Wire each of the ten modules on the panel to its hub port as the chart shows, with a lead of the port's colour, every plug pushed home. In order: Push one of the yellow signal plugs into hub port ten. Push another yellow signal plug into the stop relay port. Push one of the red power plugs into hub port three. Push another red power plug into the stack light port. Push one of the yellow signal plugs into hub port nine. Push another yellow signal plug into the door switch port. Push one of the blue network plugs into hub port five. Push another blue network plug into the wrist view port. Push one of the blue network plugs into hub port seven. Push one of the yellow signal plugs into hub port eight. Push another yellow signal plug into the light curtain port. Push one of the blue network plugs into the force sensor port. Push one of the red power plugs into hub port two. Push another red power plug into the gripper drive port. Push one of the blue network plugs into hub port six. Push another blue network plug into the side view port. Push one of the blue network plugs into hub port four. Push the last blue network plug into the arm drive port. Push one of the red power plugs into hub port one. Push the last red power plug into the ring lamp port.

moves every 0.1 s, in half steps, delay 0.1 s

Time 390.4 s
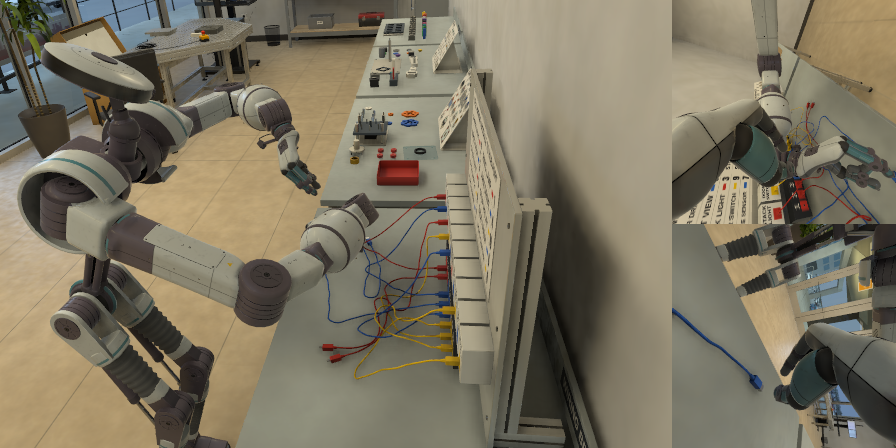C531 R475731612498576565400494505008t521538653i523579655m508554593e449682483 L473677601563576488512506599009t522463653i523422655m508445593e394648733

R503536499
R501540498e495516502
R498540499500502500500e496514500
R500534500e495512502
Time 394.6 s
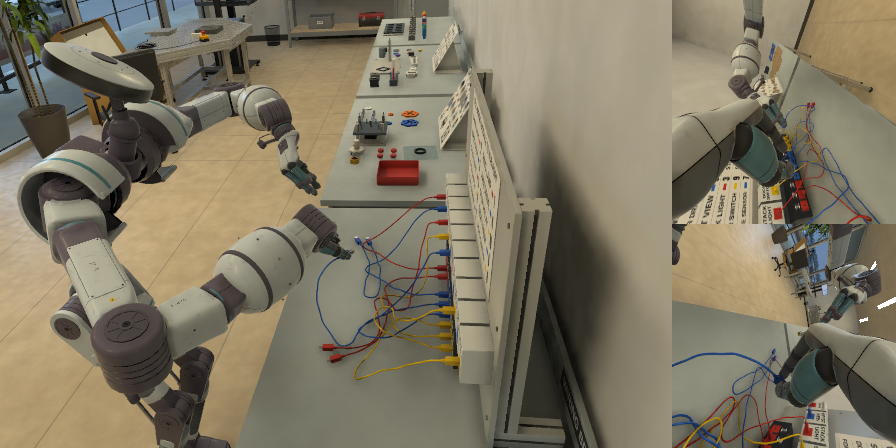C531 R492696542556576533456494590000t521543653i524572655m509556579e407657416 L473677601563576487512506599009t522463653i523422655m508445593e394648733

R537484412500532500500e452478470
R538488410500532500500e453482473
R538490410500532500500t502511497i502490497e456484476
R541488409498532499500t502510497i501491497e460482478
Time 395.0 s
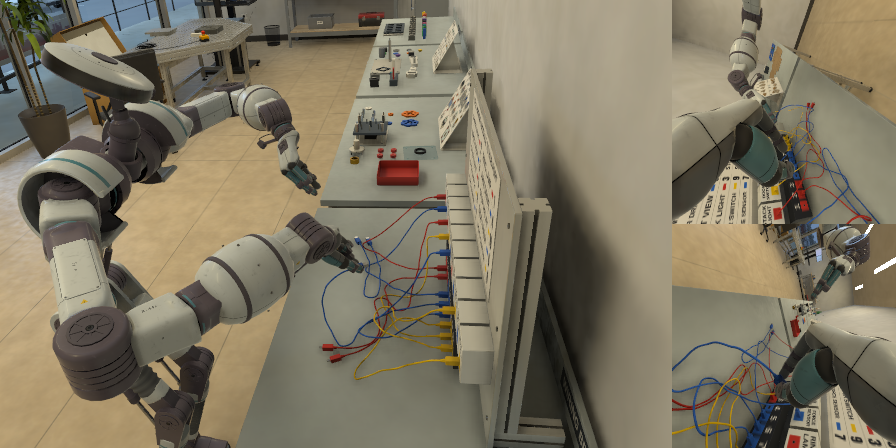C531 R501693522562577519479493597001t521542653i524572655m509556579e396652409 L473677601563576487512506599009t522463653i523422655m508445593e394648733

R540488411499532497500t502512497i502490497e464482482
R540492411498530499500e468486484
R542492411500528500500t502514496i502487496e474490489
R544498417500522500500t502511497i501489497e484494493
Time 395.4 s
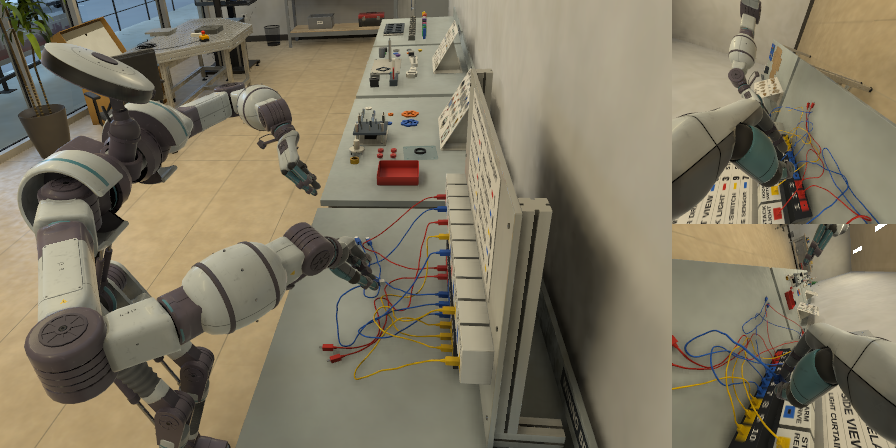C531 R510691502564576504501494600001t521543653i525572655m509556579e389649405 L473677601563576488512506599009t522463653i523422655m508445593e394649733

R548506423498518499500t502513496i501487496
R551516431498510499500t502511497i502489496
R555520437t502513496i502487495
R556526438500502500500t502512497i502489497
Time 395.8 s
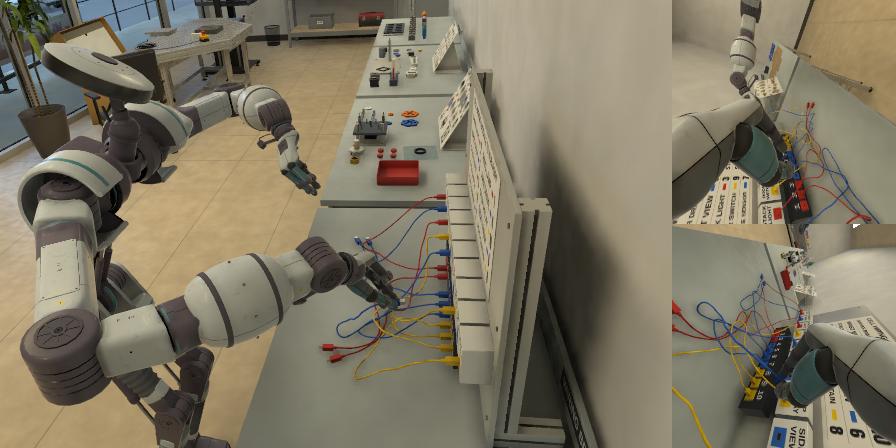C531 R520692486564576498511493599001t521543653i524572655m509556579e387649404 L473677601563576488512506599009t522463653i523422655m508445593e394649733

R557528442t502511497
R556526453t502510497i502490497e528512515
R554528463
R550524476t502512497i502487496
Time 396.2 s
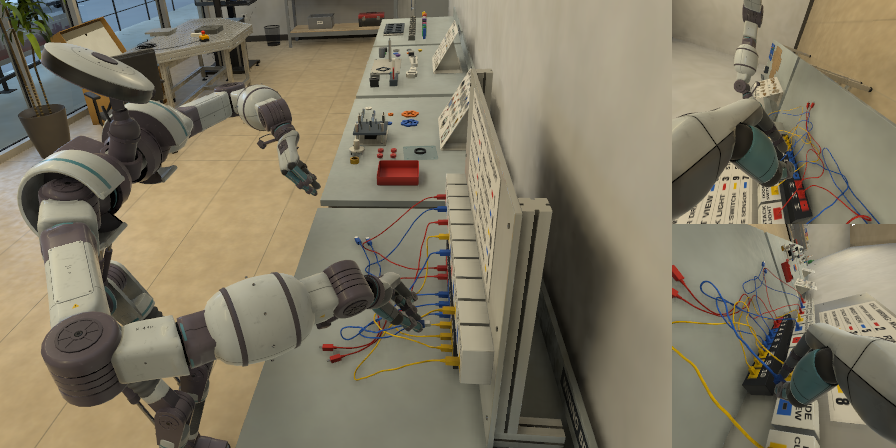C531 R533698474564577498512493599001t521543653i525573655m509556579e392653407 L473677601563576488512506599009t522463653i523422655m508445593e394648733

R541524487498502499500t502511497i501490497
R529514493t502512496i501488496
R517506497t502511497i501489496
R507502499t502510497i502490497
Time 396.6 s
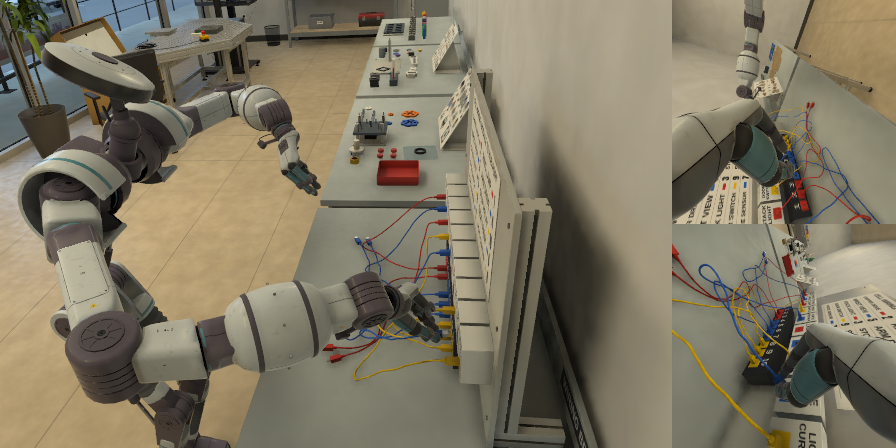C531 R541702472564577497512493599001t521543653i524572655m509556579e399656411 L473677601563577488512506599009t522463653i523422655m508445593e394648733

hold
R500500500
hold
hold
hold
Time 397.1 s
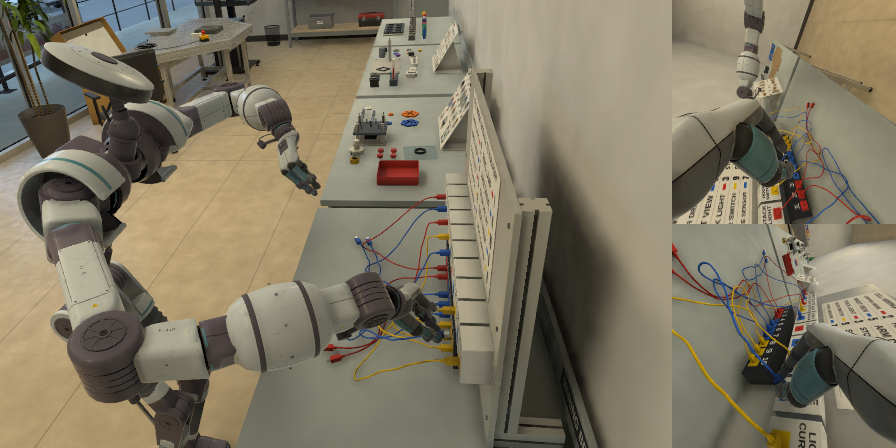C531 R541703472564576497513494599001t521543653i525573655m509556579e399656411 L473677601563577488512506599009t522463653i523422655m508445593e394648733

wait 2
R504498500504502506500
R509496500507502514500
R513496501508502517500
R513498501507502514500
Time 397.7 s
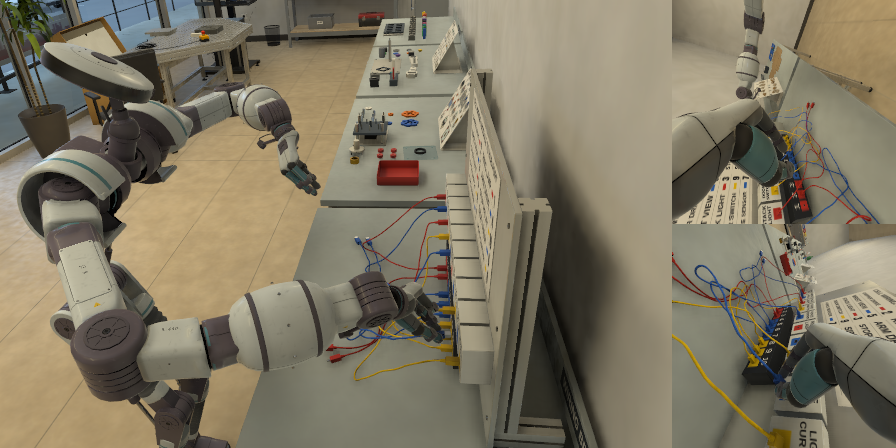C531 R542702472561579498514492599001t521543653i525573655m509556579e401656412 L473677601563576488512506599009t522463653i523422655m508445593e394648733

R506498501505502509500
R502498501
hold
hold
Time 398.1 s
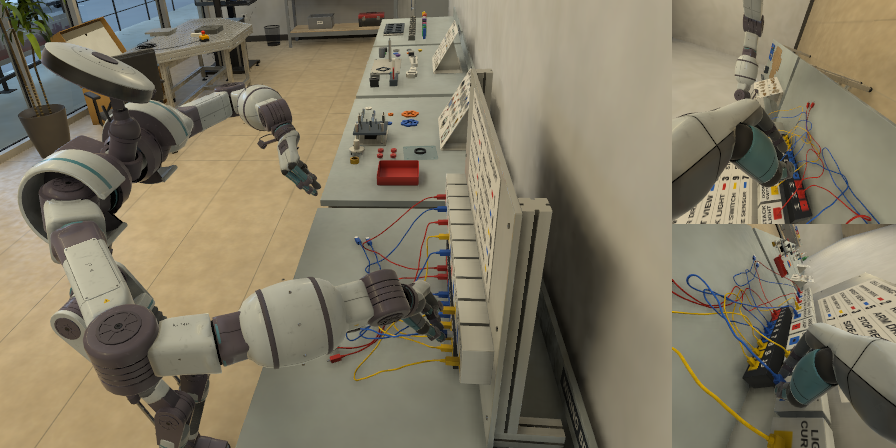C531 R543702472555583500516489598001t521543653i525573655m509556579e405656414 L473677601563577488512506599009t522463653i523422655m508445593e394648733

hold
hold
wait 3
R504500500499500502500
R507500499500500504500
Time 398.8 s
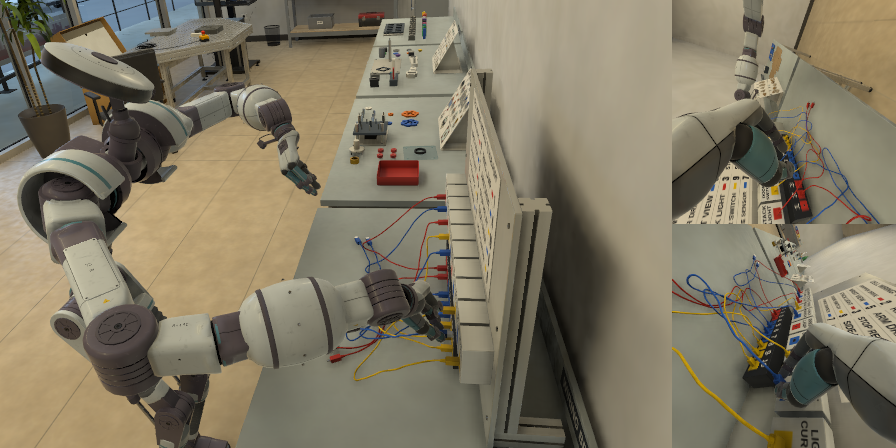C531 R543702472555583500516489598001t521543653i525573655m509556579e405656414 L473677601563577488512506599009t522463653i523422655m508445593e394648733

R509500500e511492505
R509500500
R507498499
R505498498
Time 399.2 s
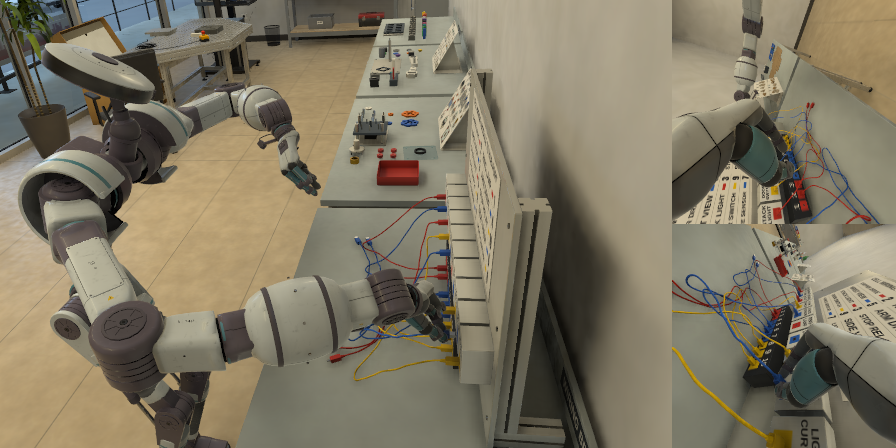C531 R545702472553585500516490598001t521543653i525573655m509556579e407655415 L473677601563577488512506599009t522463653i523422655m508445593e394649733

R505500498
R504502500
R504500500
R504502500
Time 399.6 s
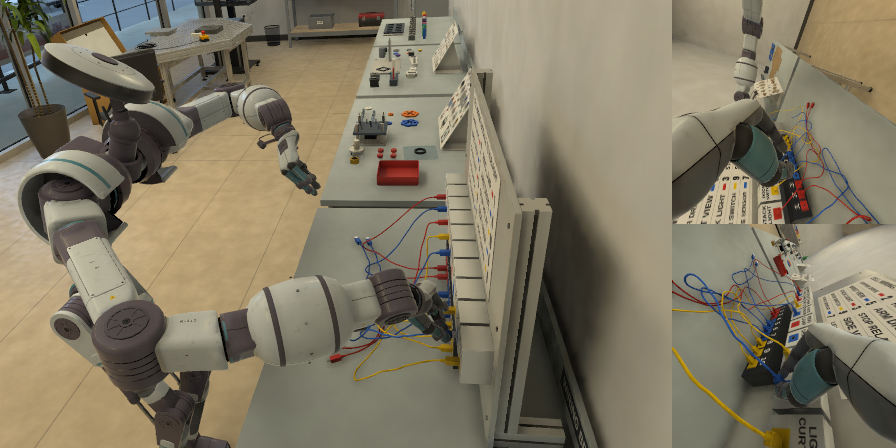C531 R546702472553584500516489598001t521543653i525573655m509556579e408655416 L473677601563576488512506599009t522463653i523422655m508445593e394649733

Rt502511497i501488496
Rt501513496i501486495
R503500499t502515495i502484494
Rt502518495i503482494
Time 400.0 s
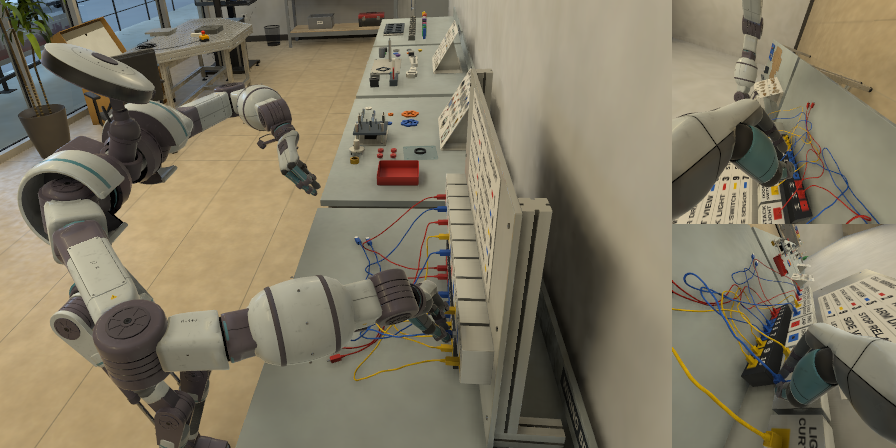C531 R546702472553584500516489598001t522543653i524573655m509556579e408655416 L473677601563576488512506599009t522463653i523422655m508445593e394649733

Rt502520494i503481493
Rt503522493i504478492
hold
R507502499
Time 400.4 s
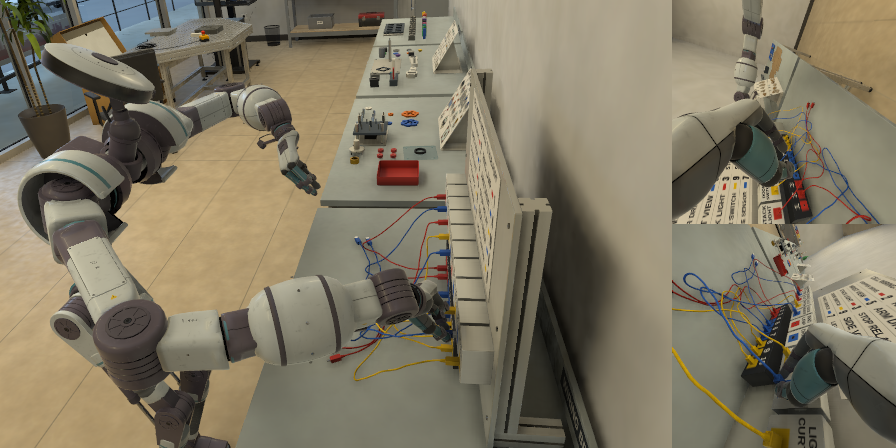C531 R546702472553585500516490598000t521543653i524572655m509556579e408655416 L473677601563576488512506599009t522463653i523422655m508445593e394649733

R513504499
R516504498
R517504497
R520506496
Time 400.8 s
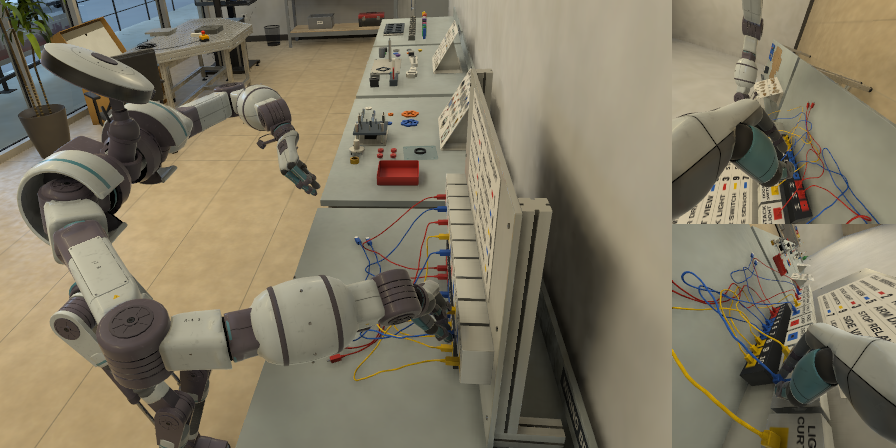C531 R548702471553585501516489598000t522543653i526572655m509556579e410656417 L473677601563576488512506599009t522463653i523422655m508445593e394649733

R521508496
hold
hold
R507506499
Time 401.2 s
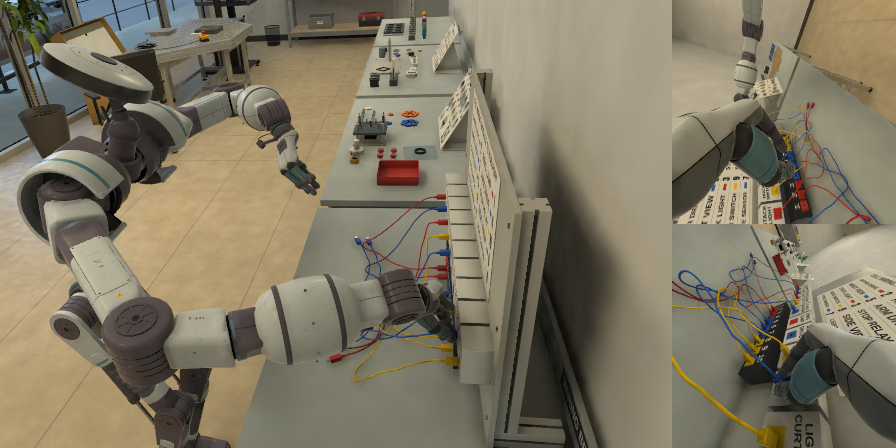C531 R549702471553585501516489598000t523543653i526572655m509556579e411656419 L473676601563576488512506599009t522463653i523422655m508445593e394649733

R501506498
R498506499
hold
R500504500
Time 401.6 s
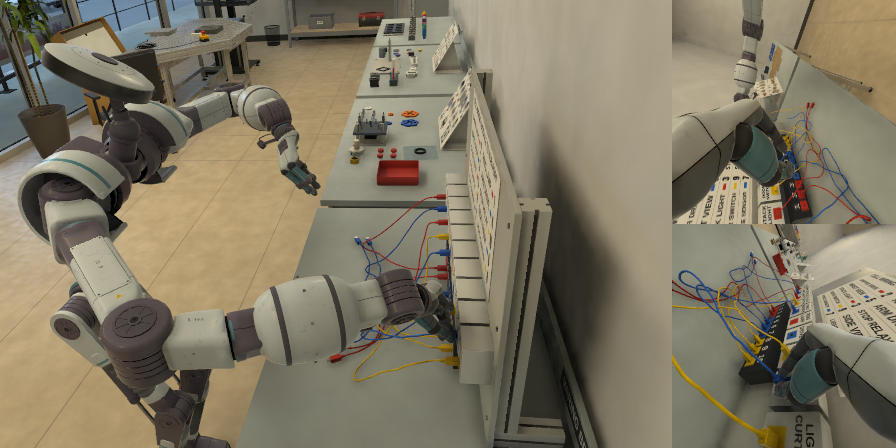C531 R549702471554584500516489598000t522543653i526572655m509556579e410656418 L473677601563576488512506599009t522463653i523422655m508445593e394649733

hold
R500504500
hold
Rt502516495i501483494
Rt501505498i500494498
Rt500499500i501500500
Ri501501500
Rt501500500
Rt501499500i500501500
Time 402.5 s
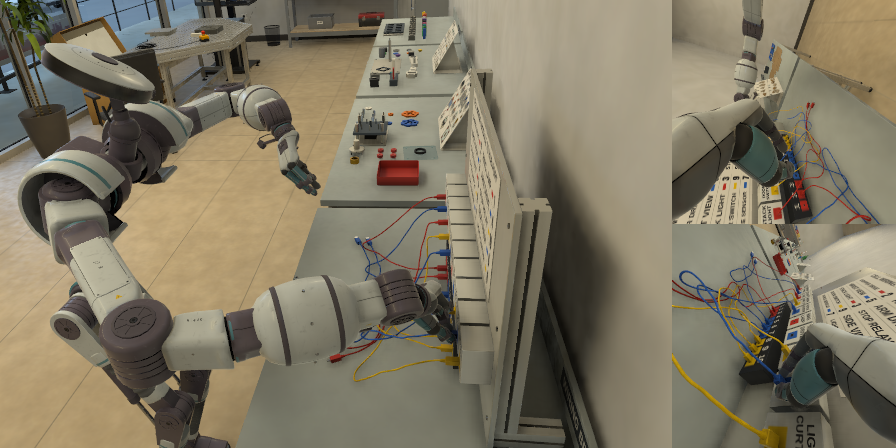C531 R549702471554584500516490598003t521541653i525574656m509556579e410656418 L473677601563576488512506599009t522463653i523422655m508445593e394649733

Rt501497500i500502500
Rt500494500i499505499m500499504
Rt500496500m500500507
Rt500499500i499503500m500500507
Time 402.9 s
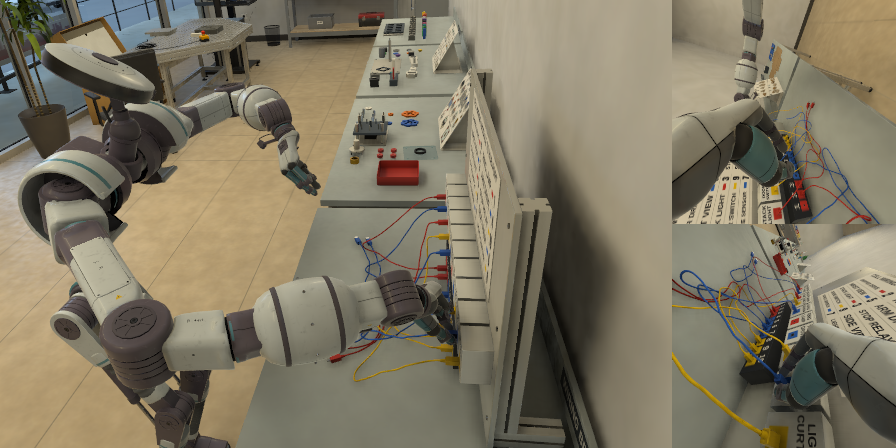C531 R549703471553584500516490598007t521538653i525576655m509555580e410656418 L473677601563577488512506599009t522463653i523422655m508445593e394649733

Ri499501500m500501505
R497494501m500500503
R493488501i499499500m500500503
R485478500m500500503
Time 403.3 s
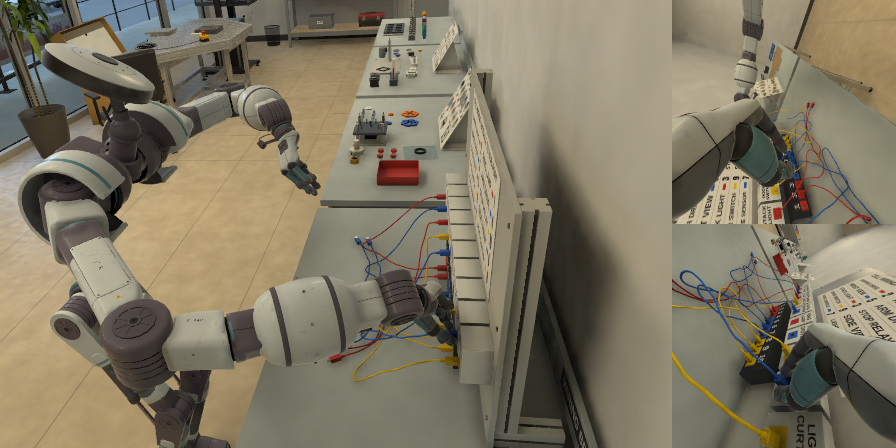C531 R549702471553584500516490598010t521537653i524579655m509556587e410656418 L473677601563577488512506599009t522463653i523422655m508445593e394649733

R473474501m500500503e477480483
R455472504499500497500e460478471
R436476506m500500502e444482464
R418484507498500495500m500499502e429486457
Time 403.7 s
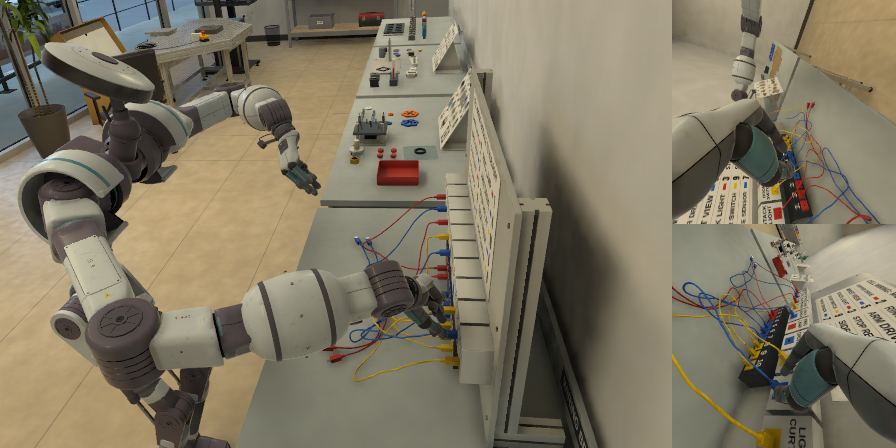C531 R543697472554584500516490598010t521537653i523579655m509555591e405652414 L473677601563576488512506599009t522463653i523422655m508445593e394648733

R406488509497498492500
R397496509496498494500
R397492509498498495500
R399492510499496493500e410484466
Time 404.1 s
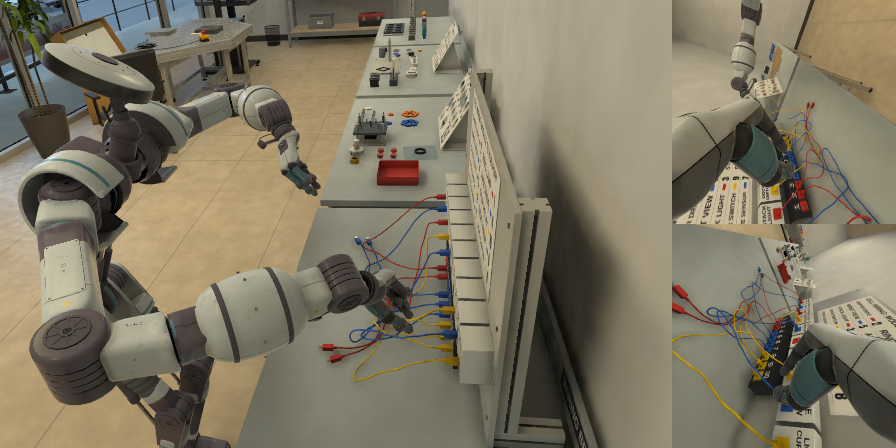C531 R523694473558581497515492598009t521537653i523579655m509554593e387650404 L473677601563577487512506599009t522463653i523422655m508445593e394649733

R401494511497496492500
R408494509496498494500
R422496507498498495500
R446498504499498497500
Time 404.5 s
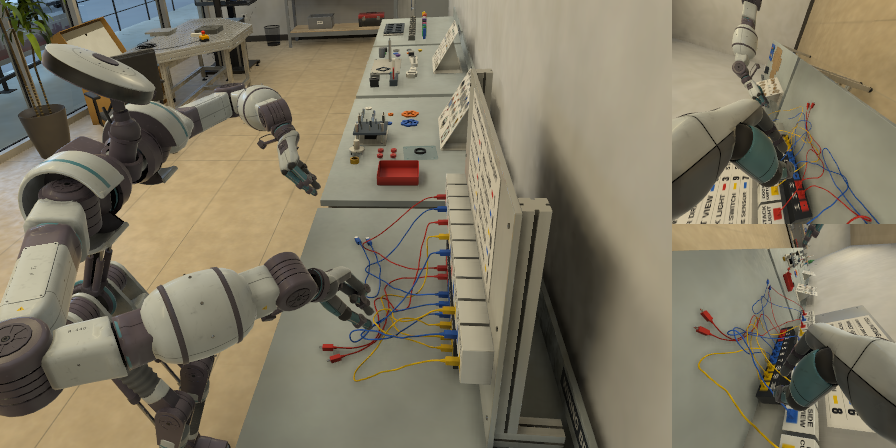C531 R503692475563577496514494599009t521537653i523579655m509554593e368647398 L473677601563576487512506599009t522463653i523422655m508445593e394649733

R468500503
R486500502
hold
hold
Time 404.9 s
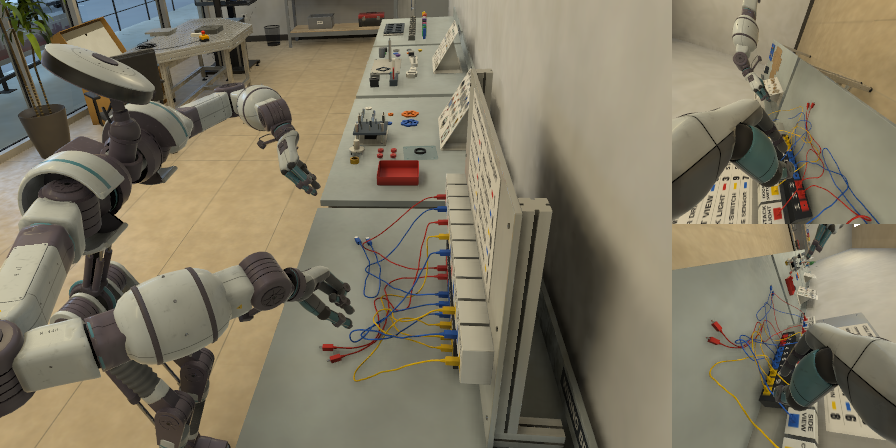C531 R494692476564576496513494599009t521537653i523579655m509554593e360646396 L473677601563576488512506599009t522463653i523422655m508445593e394649733

hold
hold
L500502500501500503500
L504508502500498504500
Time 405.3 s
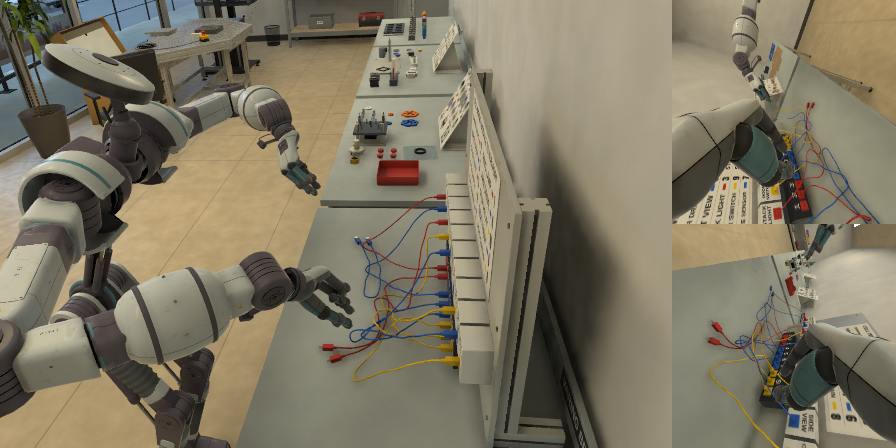C531 R494692476564577496513494599009t521537653i523579655m509554593e360646396 L473677601563577488512506599009t522463653i523422655m508445593e394649733

L506518505502492510500
L509528509503488512500e511504494
L513536510505484518500e518504493
L517544512506480520500e527508488
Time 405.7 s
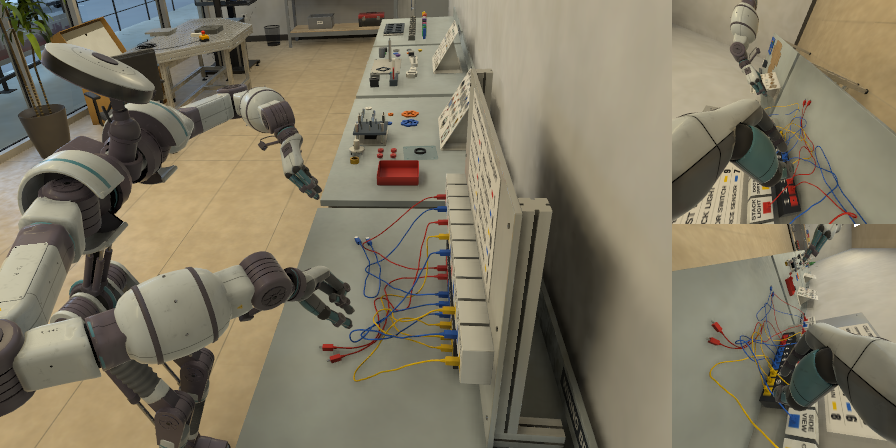C531 R494692476564577496513494599009t521537653i523579655m509554593e360646396 L475681603558581493505505600009t522463653i523422655m508445593e396650732

L517552512506476525500e533516484
L519554515510470526500e539516482
L520560518512464527500e542514479
L521566521514460528500e546516477
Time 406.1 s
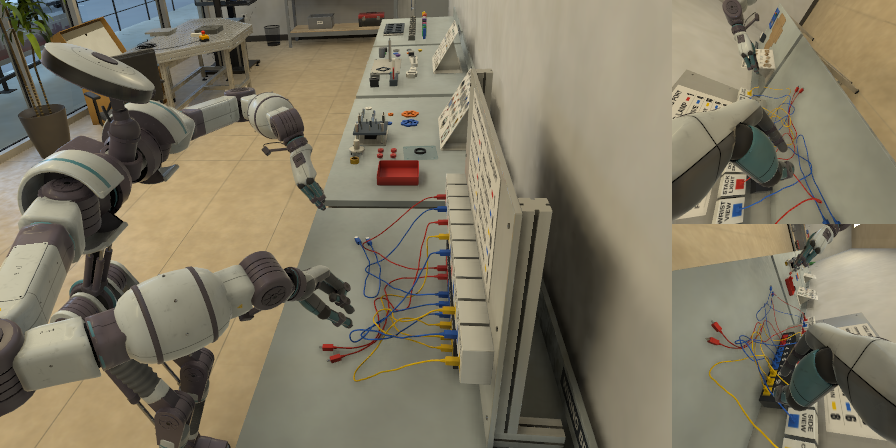C531 R494692476564577496513494599009t521537653i523579655m509554593e360646396 L478693606541591507485499599009t522463653i523422655m508445593e403652729

L523566521515456526500e546518475
L524568524517452525500e551514470
L524568524518448523500e554512467
L526564525520446518500e555510465
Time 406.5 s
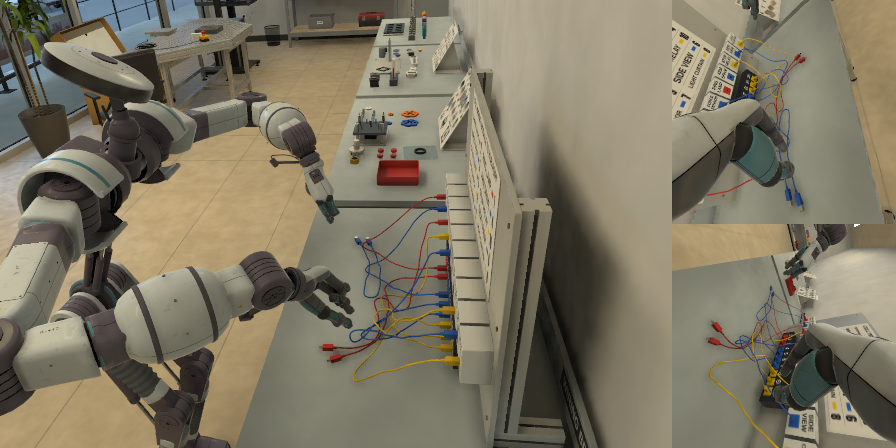C531 R494692476564577496513494599009t521537653i523579655m509554593e360646396 L482708612516595527455483588009t522463653i523422655m508445593e412656724

L527560527523442512500e557508462
L529554528525440507500e557504460
L529550528526440501500e556504457
L532542527527442494500e553502460
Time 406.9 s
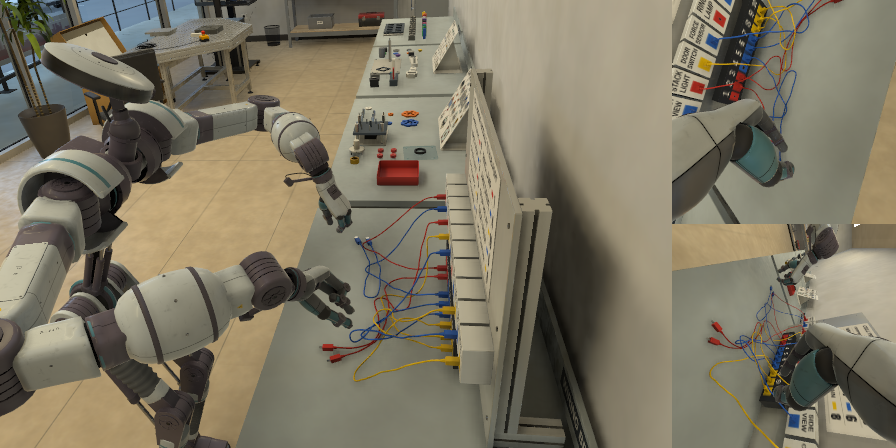C531 R494692476564577496513494599009t521537653i523579655m509554593e360646396 L487721619492590543425466557009t522463653i523422655m508445593e424657716

L532534527525444489500e552496457
L533528528525446483500e549494458
L533520528525448478500e547494458
L532514527524452476500e545490459
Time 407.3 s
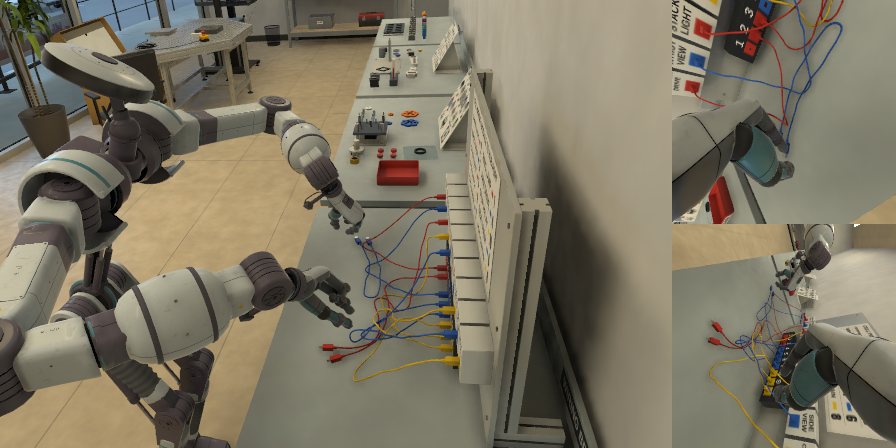C531 R494692476564577496513494599009t521537653i523579655m509554593e360646396 L493728626479583552407467515009t522463653i523422655m508445593e435657708

L531506525523458473500e539492461
L530500522522464470500e533492465
L526498520519470471500e530492467
L523496517516474474500e526490470
